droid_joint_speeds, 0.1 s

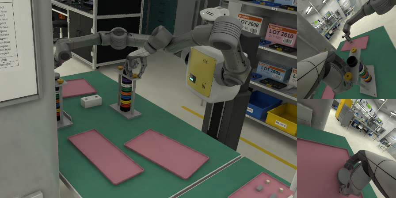R joints 83 51 -98 32 -86 47 -146, 854 -468 21, 0 0 -100, 86 -51 0, 59, tips 13 14 134, 26 88 135, 7 89 135, -11 43 72. L joints 124 57 -99 135 77 -46 74, 505 -16 232, 1 0 -100, -76 64 -1, 26, tips 15 -29 134, 26 -73 135, 6 -69 133, -11 -46 61. Torso joints 578. Base. Camera 1109 1216 755, -44 -79 -43, -89 45 9

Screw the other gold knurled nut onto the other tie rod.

[0.00, 0.01, 0.00, 0.01, 0.00, 0.00, 0.00, 0.44, 0.000, 0.000, 0.000, 0.000, 0.000, 0.000, 0.000, 0.000, 0.000, 0.000, 0.000, 0.000, 0.19, -0.08, 0.03, 0.00, 0.05, -0.37, 0.64, 0.64, 0.000, 0.000, 0.000, 0.000, 0.000, 0.000, 0.000, 0.000, 0.000, 0.000, 0.016, 0.017, 0.001, 0.000, 0.000, 0.00]
